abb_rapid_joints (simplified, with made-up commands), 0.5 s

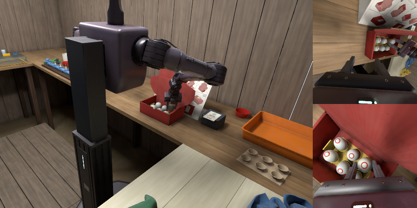R joints 70 34 -100 99 -47 -27 101, 484 -36 75, 29 26 -92, 67 -74 0, 44. L joints 76 74 -86 102 -67 21 120, 447 271 199, 0 -50 -87, 1 -87 50, 60. Torso joints 819. Base. Camera -549 -747 698, 70 57 -44, 65 -75 6
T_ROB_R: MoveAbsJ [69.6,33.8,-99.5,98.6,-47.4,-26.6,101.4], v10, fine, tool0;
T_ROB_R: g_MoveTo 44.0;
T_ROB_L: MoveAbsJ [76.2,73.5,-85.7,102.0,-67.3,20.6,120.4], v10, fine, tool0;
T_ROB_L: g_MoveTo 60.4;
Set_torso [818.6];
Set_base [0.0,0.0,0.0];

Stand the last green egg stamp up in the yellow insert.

T_ROB_R: MoveAbsJ [66.8,32.8,-101.5,94.7,-42.1,-26.7,97.2], v80, fine, tool0;
T_ROB_R: g_MoveTo 39.5;
T_ROB_L: MoveAbsJ [76.2,73.5,-85.7,101.9,-67.3,20.7,120.3], v10, fine, tool0;
